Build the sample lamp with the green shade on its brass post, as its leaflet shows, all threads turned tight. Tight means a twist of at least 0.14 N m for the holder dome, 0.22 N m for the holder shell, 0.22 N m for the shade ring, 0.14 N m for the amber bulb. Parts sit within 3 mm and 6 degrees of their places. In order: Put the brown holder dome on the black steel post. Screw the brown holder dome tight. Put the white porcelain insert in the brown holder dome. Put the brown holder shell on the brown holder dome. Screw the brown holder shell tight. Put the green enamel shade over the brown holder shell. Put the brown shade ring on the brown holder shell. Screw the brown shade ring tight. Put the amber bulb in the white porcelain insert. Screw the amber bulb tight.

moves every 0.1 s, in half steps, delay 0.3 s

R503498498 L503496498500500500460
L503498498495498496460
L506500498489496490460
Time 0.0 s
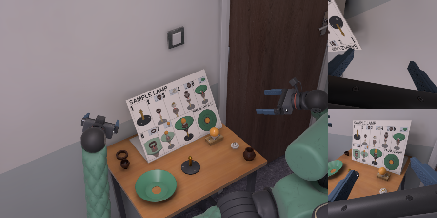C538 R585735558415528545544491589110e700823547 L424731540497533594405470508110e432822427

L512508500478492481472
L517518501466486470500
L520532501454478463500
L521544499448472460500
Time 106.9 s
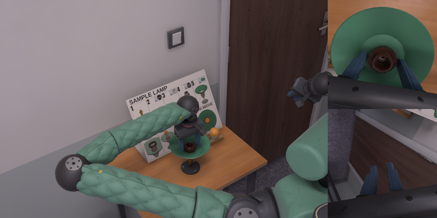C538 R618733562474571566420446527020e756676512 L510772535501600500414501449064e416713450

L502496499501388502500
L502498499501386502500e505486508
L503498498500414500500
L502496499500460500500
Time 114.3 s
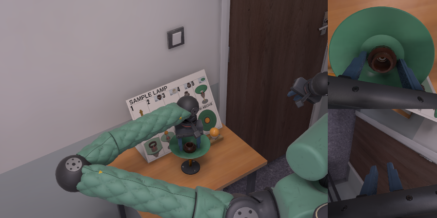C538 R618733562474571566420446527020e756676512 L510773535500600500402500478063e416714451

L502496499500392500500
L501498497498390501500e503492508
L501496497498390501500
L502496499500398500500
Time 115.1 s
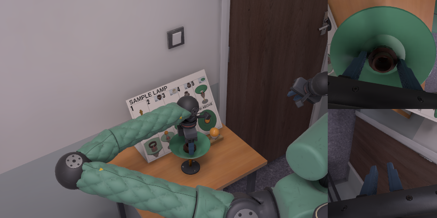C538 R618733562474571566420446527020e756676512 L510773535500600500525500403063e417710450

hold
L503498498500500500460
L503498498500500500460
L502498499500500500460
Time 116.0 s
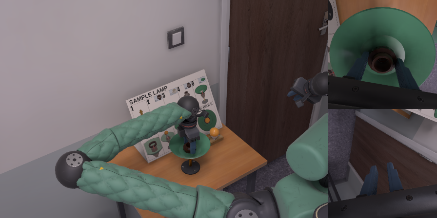C538 R618733562474571566420446527020e756676512 L510773535500600500535500406054e417709450

L502498499502608499500e498510508
L502498499500608500500
L502498499500610500500e497514509
L502498499502610499500
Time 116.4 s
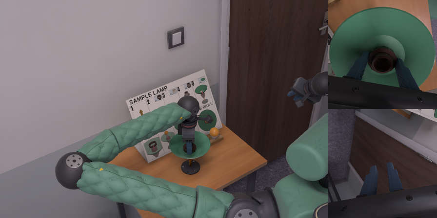C538 R618733562474571566420446527020e756676512 L510773534500600500481500402054e417710450

L502498499502610499500
L502498499500608500500e498506508
L502498499502612499500
L502498499502608499500
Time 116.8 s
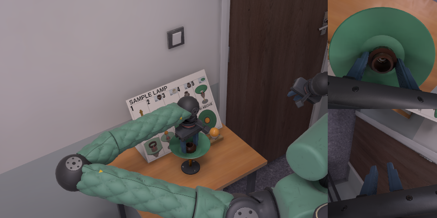C538 R618733562474571566420446527020e756676512 L510773534500600500416500445054e416714451

L502498499500608500500e498508508
L502498499500606500500
L502498499500608500500
L502498499500610500500e501504509
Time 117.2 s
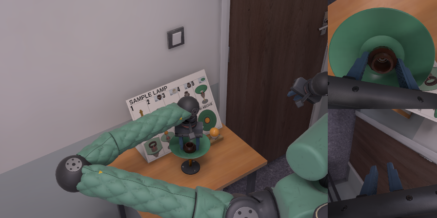C538 R618733562474571566420446527020e756676512 L510773534500600500403500523054e416715451

L502498499500610500500
L502498499499610498500e497510507
L502498499500610500500
L502498499500608500500
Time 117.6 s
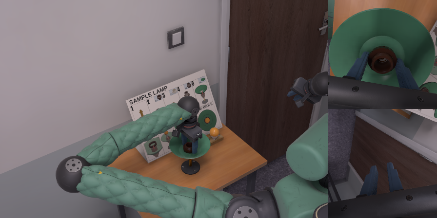C538 R618733562474571566420446527020e756676512 L510773534500600500448500586054e416716451

L502498499500612500500e501506509
L502498499500612500500
L502498499500610500500e499508510
L502498499500608500500
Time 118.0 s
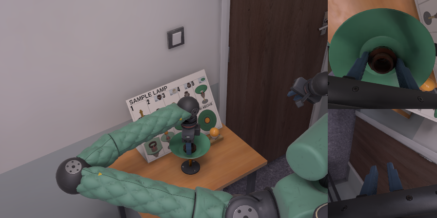C538 R618733562474571566420446527020e756676512 L510774535500600500525500597054e415718451

L502498499500610500500
L502498499501610502500e501504509
L502498499501610502500
L502498499500610500500e502506511
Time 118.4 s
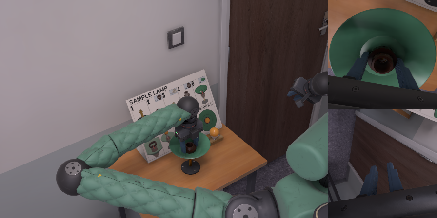C538 R618732562474571566420446527020e756675513 L510774535500600500588500548054e415720452

L502498499500608500500
L502498499500584500500
L502498499500544500500
hold
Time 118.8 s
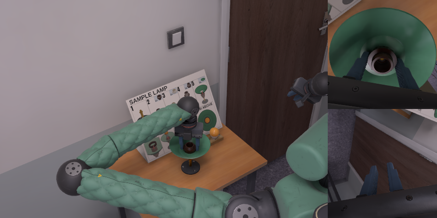C538 R618733562474571566420446527020e756676512 L510774535500600500595500470054e415721452

hold
L502498499500500500510
L502498499500500500509
hold
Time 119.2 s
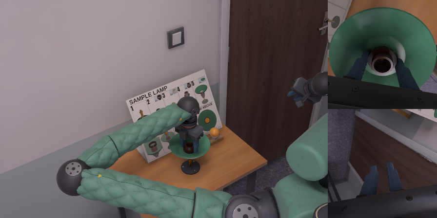C538 R618733562474571566420446527020e756676512 L510774535500600500577500436054e415721452

hold
L501496497500492500500e500506507
L502496496501454502500e500504507
L503496498501414502500
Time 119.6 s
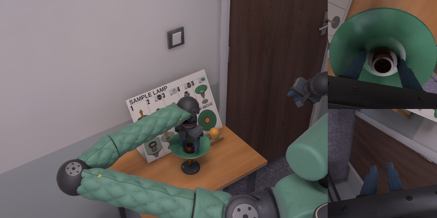C538 R618733562474571566420446527020e756676512 L510774535500600500577500436063e415721452

L503496498500396500500
L502496499500390500500e502496506
L502498499500390500500
L502498499500392500500
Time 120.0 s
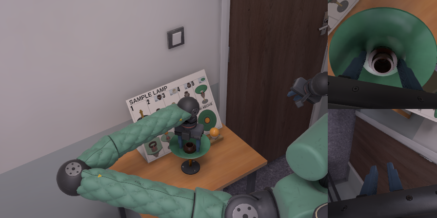C538 R618733562474571566420446527020e756676512 L510774535500600500596500473063e415721452

L501496497500392500500e503494505
L502496496500394500500
L503496498500392500500
L502496499501392502500e502494506
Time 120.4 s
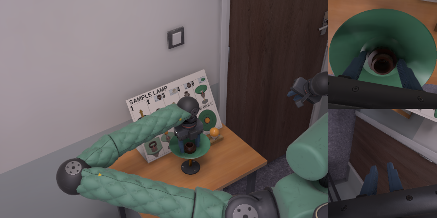C538 R618733562474571566420446527020e756676512 L510774535500600500586500551063e415719452

L502496499501390502500
L502498499500390500500
L502496499500390500500e503490505
L503496498500390500500
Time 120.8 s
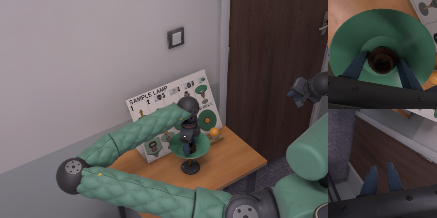C538 R618733562474571566420446527020e756676512 L510774534500600500524500597063e415718452

L503496498500390500500e502496506
L502496499500390500500
L501498497500390500500
L502498499500390500500e503490505
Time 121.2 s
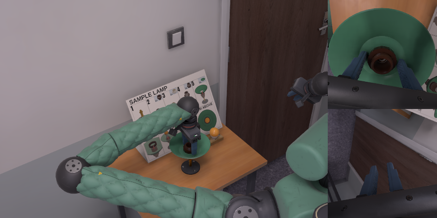C538 R618733562474571566420446527020e756676512 L510774535500600500446500584063e416717451

L503496498500390500500
L502496499500390500500e504492507
L502496499501392502500
L502498499498390501500e503492508
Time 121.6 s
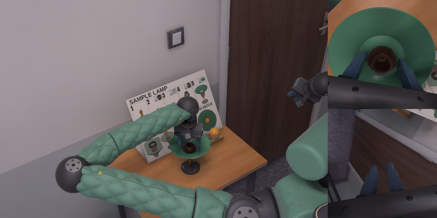C538 R618733562474571566420446527020e756676512 L510774535501600500402501519063e416715451

L503496498500390500500
L502498496500390500500
L501496497500392500500e507488507
L502496499498392501500
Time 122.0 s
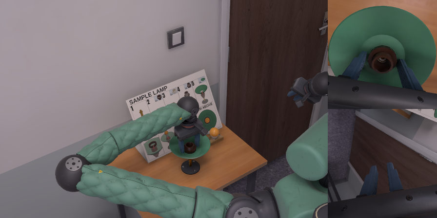C538 R618733562474571566420446527020e756676512 L510774535501600500418500442063e416714450

L502498499498394501500e504488509
L503496498500390500500
L503498498500410500500
L502496499501456502500
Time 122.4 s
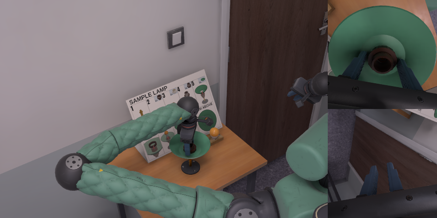C538 R618733562474571566420446527020e756676512 L510774535500600500485500401063e417711450

L502496499501486502500e501502509
hold
hold
hold
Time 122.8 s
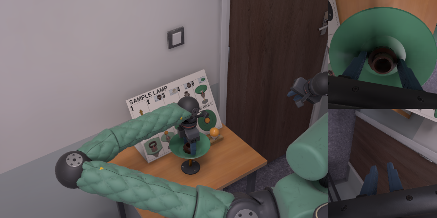C538 R618733562474571566420446527020e756676512 L510774535500600500535501406063e417709450

L502498499500502500460
L502498499500500500460
L502496496500500500460
L502496499500500500460
L502496499500500500490
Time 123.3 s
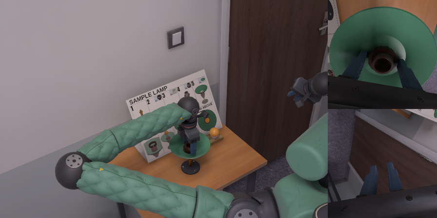C538 R618733562474571566420446527020e756676512 L510774535500600500535500406063e417710450

L502496499500500500490
L502496499500522500490
L502496499500566500500
L502496499500600500500e499508510
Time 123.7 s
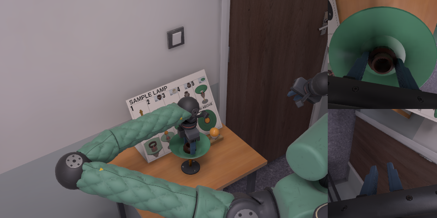C538 R618733562474571566420446527020e756676512 L510774534500600500535500406054e417710450

L502496499500610500500
L502496499500612500500e499508510
L502496499500614500500
L502496499500616500500e499510510
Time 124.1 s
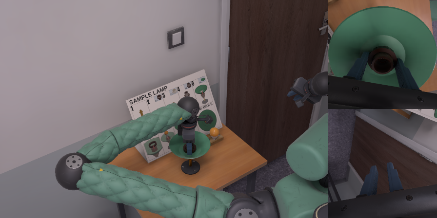C538 R618733562474571566420446527020e756676512 L510774535500600500483500401054e417711450

L501496497500614500500
L501496497500612500500
L501496497501612502500e502504511
L502496499501610502500
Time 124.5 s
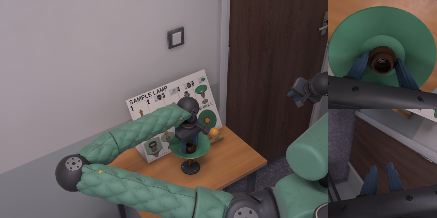C538 R618733562474571566420446527020e756676512 L510774535500600500416500446054e416713450

L502496499500614500500e499508510
L501496497500612500500
L501496497500614500500
L501496497500612500500e499508510
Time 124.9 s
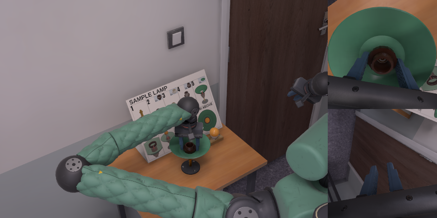C538 R618733562474571566420446527020e756676512 L510774535500600500403500526054e416715451

L501496497500614500500
L501496497500616500500
L500496500500616500500e502504511
L500496500500616500500
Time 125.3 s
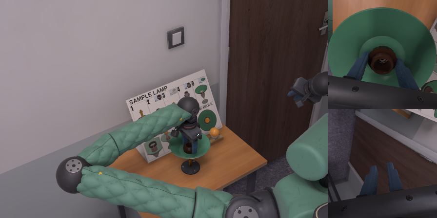C538 R618733562474571566420446527020e756676512 L510774535500600500454500589054e416717451

L500496500500616500500e499510510
L500496500500616500500
L500496500500614500500
L500496500501616502500e502502511
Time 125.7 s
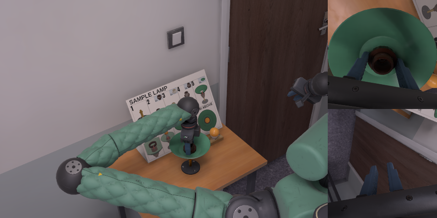C538 R618733562474571566420446527020e756676512 L510774534500600500536500593054e415718452

L500496500501614502500
L500496500502614499500
L501496497500612500500e500506507
L502496496501602502500
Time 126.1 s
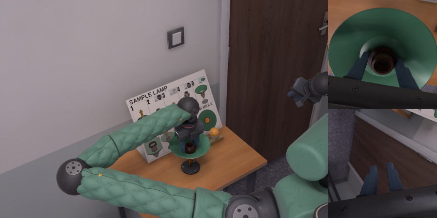C538 R618733562474571566420446527020e756676512 L510774535500600500594500535054e415720452

L501498497500560500500
L499498496
L499498496
hold
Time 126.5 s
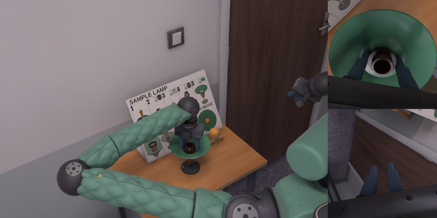C538 R618733562474571566420446527020e756676512 L510774535500600500593500464054e415721452

L499498496499504503510
L499498496499504503509
hold
L499498496500502500500
hold
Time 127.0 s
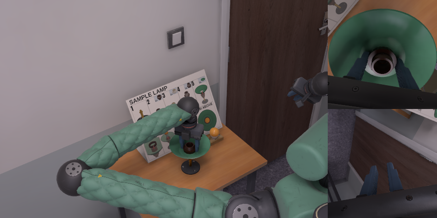C538 R618733562474571566420446527020e756676512 L510774535500600500592500461054e415721452

hold
hold
hold
R487500502497498495540 L502484499
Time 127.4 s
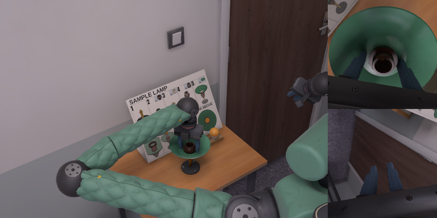C538 R618733561474571566420446527020e756676512 L510774534500600500592500460063e415721452

R467502505493492490540 L502468499e507470503
R439510509489486483540 L494450499501496502500e506468498
R418516513485480477521 L484434498502492503500
R399526518480476473500e373460576 L458428499504482507500
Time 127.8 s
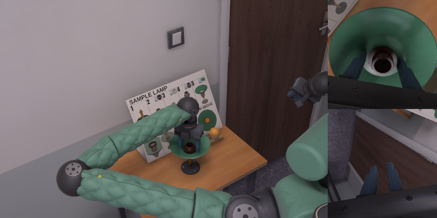C538 R617733562475572565419447527025e754675513 L510773534500600500592500460063e415721452

R391532519479472471500e363472580 L433428501509472511500
R391542516477470472500e361492584 L408436498514462515500
R397548515476472475500e368512584 L391444497518454517500
R398556516476472478500e370526583 L382448498523450516500
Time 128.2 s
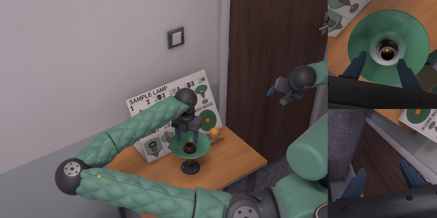C538 R600737565479582553409464520068e735666525 L506761535498600502594503466063e415716448

R403562516478472481500e375540579 L380452499524450515500
R407568515477472484500e380552576 L377454499526448514500
R410572516477472484500e381560570 L376456500529448515500
R412578515478472485500e383570567 L376462500532450512500
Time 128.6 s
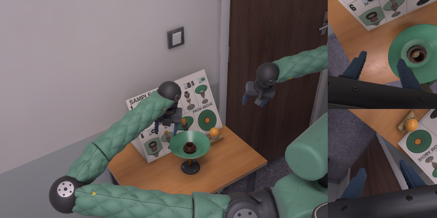C538 R577747569487593534401485504068e707666541 L483750535485598512599515498063e412724435

R415578513478474488500e388576559 L373464499534450511500
R423574510480476491500 L373468499535450510500
R434566509483480492500 L375470498537452509500
R454550506488484496500 L373472499540454507500
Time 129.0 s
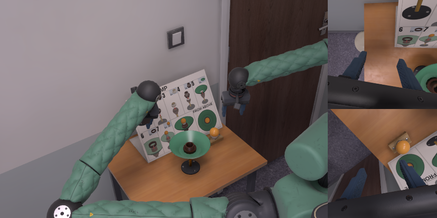C538 R557763573495599516401497485068e683677556 L457741535470593523591519538063e410736424

R472532504492490498500 L373478499542454506500
R489512502497496499500 L382482498541458504500e506544465
R497502499 L396484499537466502500e506534465
L420488498530474502500
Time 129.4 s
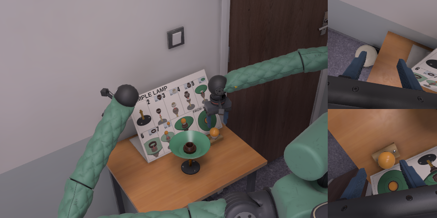C538 R542778575499600502404500470068e666691564 L429736536456583534570509571063e411749415

L447492499521482503500
L475494502511492502500
hold
hold
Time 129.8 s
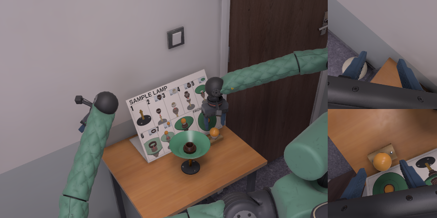C538 R540780576500600500405500469068e663693565 L406733535446573541549488586063e412758408

hold
R502504499
R502514499
R503528501
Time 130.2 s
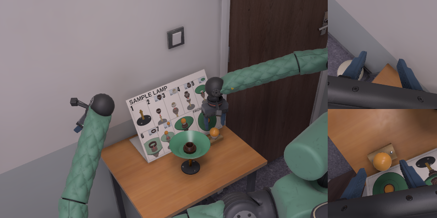C538 R540780576500600500405500469068e663693565 L403733536444571543546484587063e412759407

R503538501e482524509
R502540499e479526509
R502536499e482526509
R502526499
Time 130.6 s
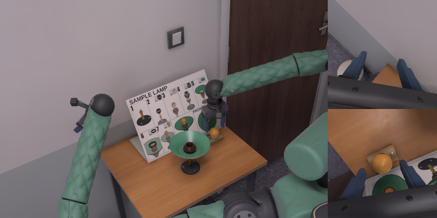C538 R541785576500600500405500469068e663695566 L403733536444571543546484587063e412759407

R502514499
R503506498
hold
hold
